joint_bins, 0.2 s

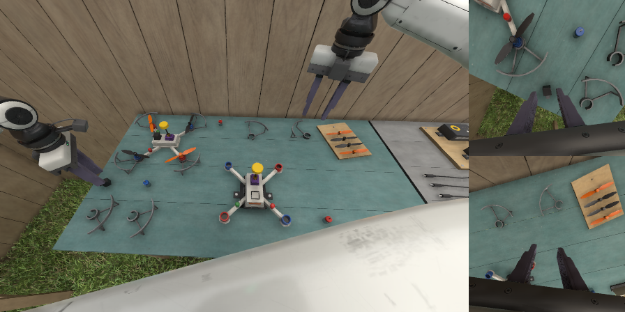R joints 97 60 -83 95 95 -102 73, 468 -348 208, 0 0 -100, -62 -79 0, 44. L joints 81 59 -90 88 86 -83 -41, 495 368 56, 0 0 -100, -94 -34 0, 42. Torso joints 355. Base. Camera 142 -17 515, 58 -14 -80, -23 -97 0

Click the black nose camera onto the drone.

126 129 127 128 127 130 125 88 128 128 128 128 128 128 128 83 128 128 128 128
